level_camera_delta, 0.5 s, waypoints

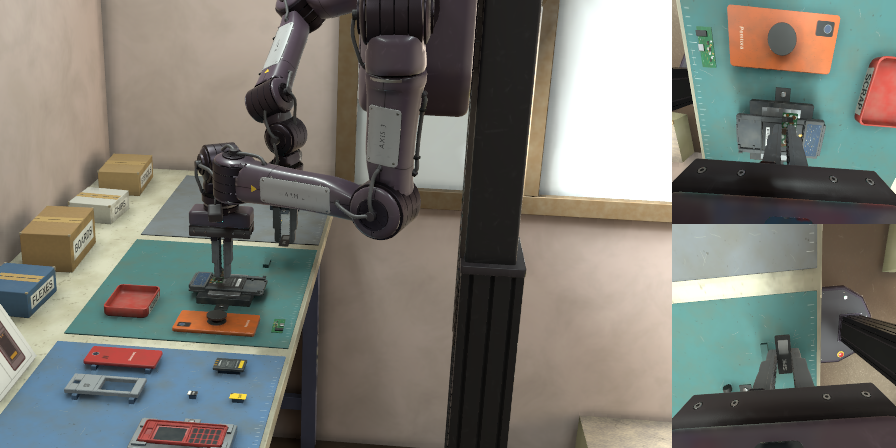R -83 715 1810, 0 100 0, 100 0 -9, 19. L -190 717 1634, 0 100 0, -100 0 10, 6. Base. Camera 775, 1 36 93, 100 -3 0

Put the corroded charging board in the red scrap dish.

R500500500500500500481 L387500468500499501494 B500500500
